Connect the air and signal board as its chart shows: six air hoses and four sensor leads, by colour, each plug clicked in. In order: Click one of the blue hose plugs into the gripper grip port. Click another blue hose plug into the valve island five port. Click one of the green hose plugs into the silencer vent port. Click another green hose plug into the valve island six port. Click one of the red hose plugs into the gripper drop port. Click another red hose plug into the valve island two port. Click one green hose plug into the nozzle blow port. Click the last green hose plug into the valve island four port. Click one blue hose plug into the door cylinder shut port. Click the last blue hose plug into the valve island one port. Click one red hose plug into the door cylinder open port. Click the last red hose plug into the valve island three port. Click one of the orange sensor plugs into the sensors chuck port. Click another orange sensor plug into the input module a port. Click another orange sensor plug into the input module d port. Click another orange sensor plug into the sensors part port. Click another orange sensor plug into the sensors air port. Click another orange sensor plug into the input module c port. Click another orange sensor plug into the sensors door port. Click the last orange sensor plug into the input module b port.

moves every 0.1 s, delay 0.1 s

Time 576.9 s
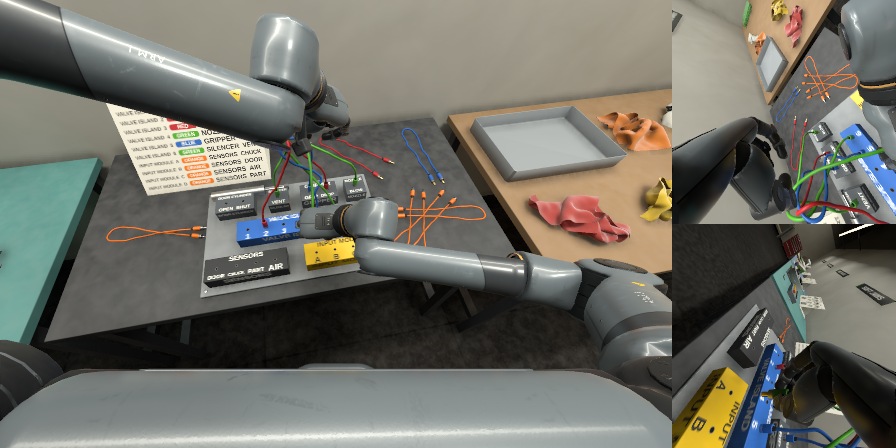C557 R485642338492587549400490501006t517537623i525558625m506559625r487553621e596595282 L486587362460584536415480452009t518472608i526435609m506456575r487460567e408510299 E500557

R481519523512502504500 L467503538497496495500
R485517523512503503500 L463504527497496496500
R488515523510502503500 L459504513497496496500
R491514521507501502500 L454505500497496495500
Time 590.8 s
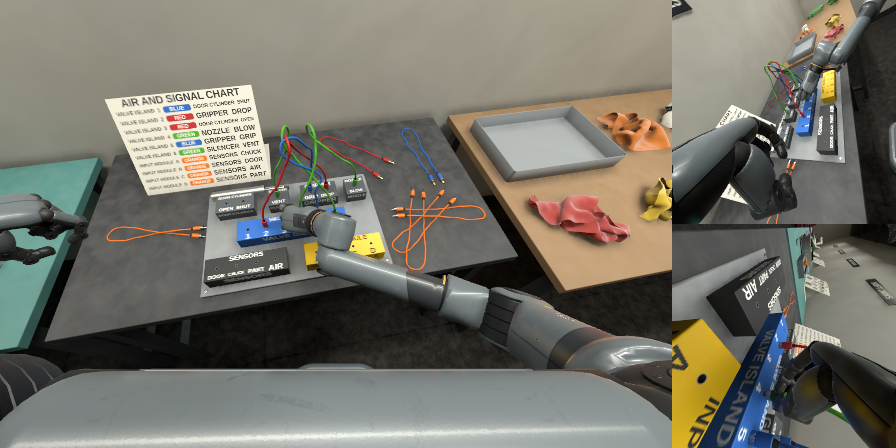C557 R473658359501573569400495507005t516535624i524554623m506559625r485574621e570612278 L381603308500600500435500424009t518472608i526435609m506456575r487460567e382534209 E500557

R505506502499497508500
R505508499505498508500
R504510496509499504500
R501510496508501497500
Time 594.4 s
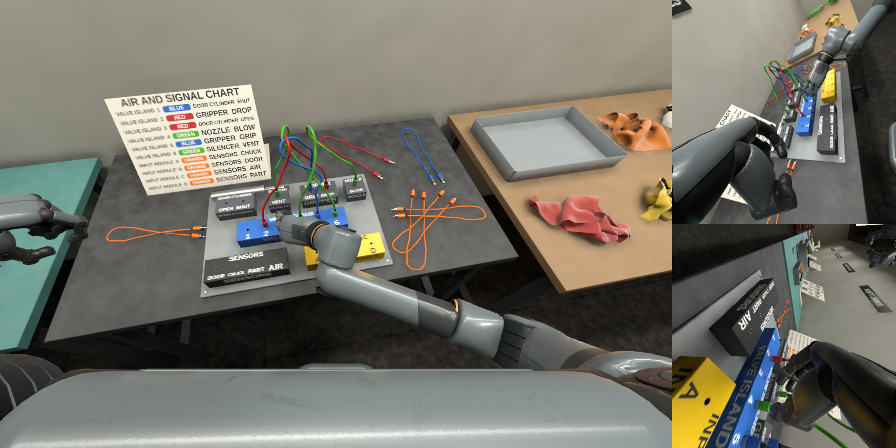C557 R474649345500570571400493506025t516526624i525567625m506568625r485574621e574616267 L381603308500600500435500424009t518472608i526435609m506456575r487460567e383533209 E500557

R516472485491507500500r500496500
R525472495487511500500r500496500
R533473502485512501500
R540475506485512502500i500501500
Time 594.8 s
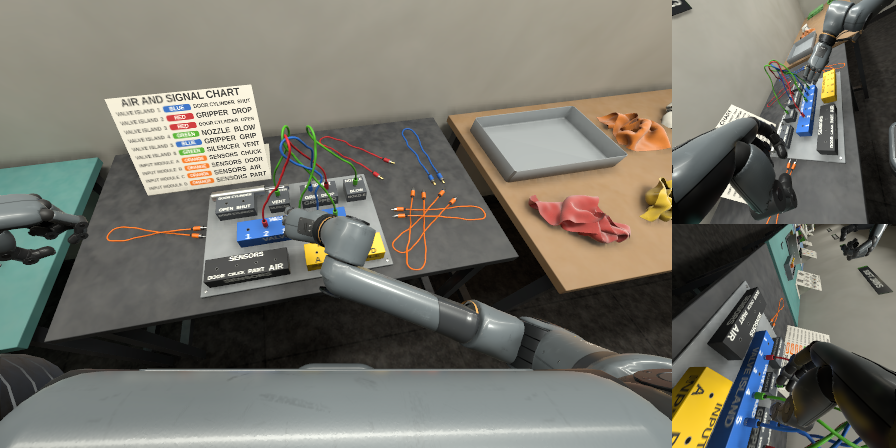C557 R483637339507580560402494519025t516526624i525567625m506568625r485569621e579615265 L381603308500600500435500424009t518472608i526435609m506456575r487460567e383533209 E500557

R544477507488510502500
R546479506491507501500
R547480505493506501500e526487493
R548481505494505501500e527486490
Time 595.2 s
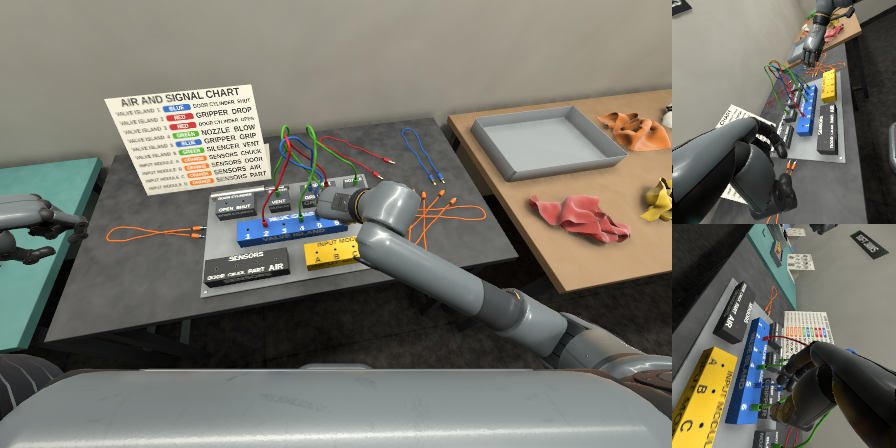C557 R502628340511589545405496532025t516526624i525568625m506568625r486568621e588610265 L381603308500600500435500424009t518472608i526435609m506456575r487460567e383533208 E500557

R548481505494505501500e527484490
R548482505494505501500
R547482505494505502500
R548481505494505502500
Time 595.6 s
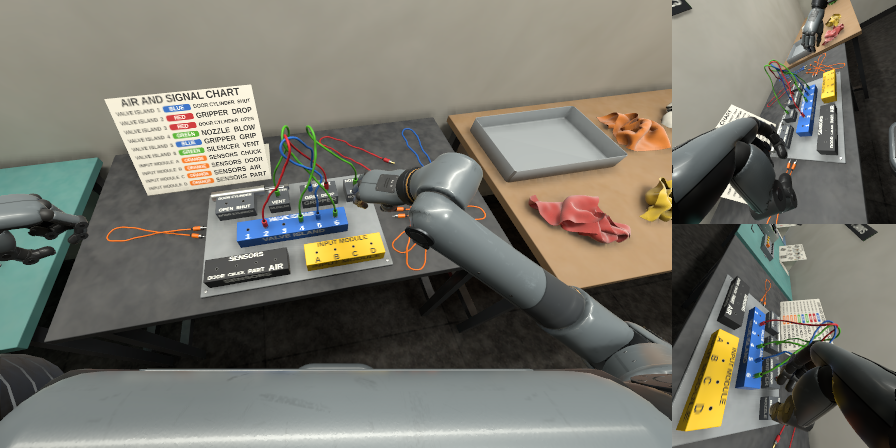C557 R523620342511593536408496539025t516526624i525568625m506568625r486568621e600603260 L381603308500600500435500424009t518472608i526435609m506456575r487460567e383533209 E500557

R548481505495504501500
R547482505495504501500e517484488
R545483506495505501500
R542485510495504501500
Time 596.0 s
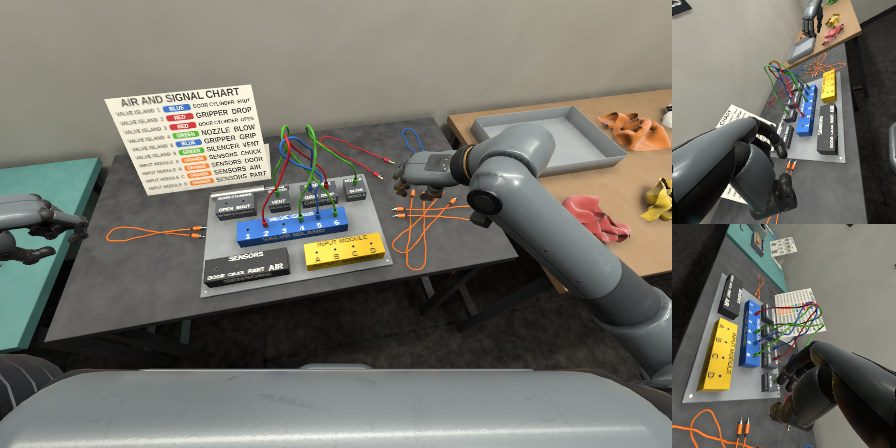C557 R544612343511595528411497545025t516526624i525568625m506568625r486568621e610595254 L381603308500600500435500424009t518472608i526435609m506456575r487460567e383533209 E500557

R534487520495504502500
R526490531496504502500
R518493541497503501500
R515494546497502501500
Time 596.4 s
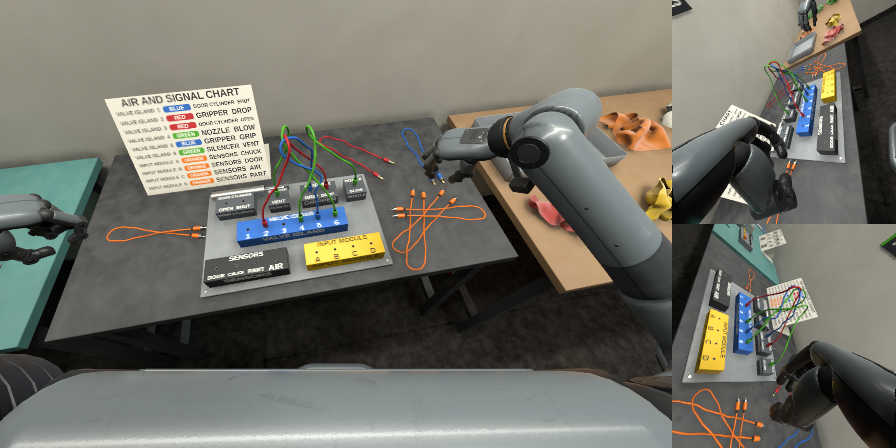C557 R557607354509597521413497550025t516526624i525568625m506568625r486568621e612590257 L381603308500600500435500424009t518472608i526435609m506456575r487460567e382533209 E500557

R519493540497503501500
R527492529498503501500
R538491513498503501500
R546489500497503501500
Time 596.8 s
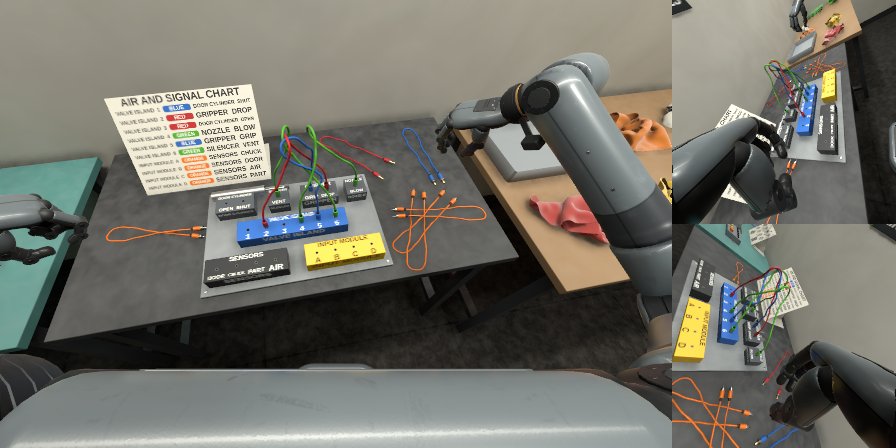C557 R568604368508598516415498553025t516526624i525568625m506568625r486568621e611586270 L381603307500600500435500424009t518472608i526435609m506456575r487460567e383533208 E500557

R548489490497503501500
R548490484498502501500
R547491479497502501500
R545491475497503501500
